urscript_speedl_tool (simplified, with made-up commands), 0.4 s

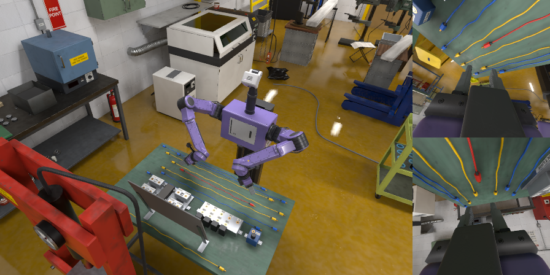R -129 1293 1290, -62 68 39, -53 0 -85, 41. L 296 1245 1010, 42 90 -7, -20 17 97, 42. Base. Camera 2244, 1 64 77, 100 -2 0

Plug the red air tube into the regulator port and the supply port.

right: speedl(in_tool([0.030, 0.007, 0.026, 0.01, 0.00, 0.00]), a=5)
right: rq_move(183)
left: speedl(in_tool([0.014, 0.014, 0.075, 0.29, -0.27, 0.63]), a=5)
left: rq_move(182)
set_base([0.000, 0.000, 0.000])
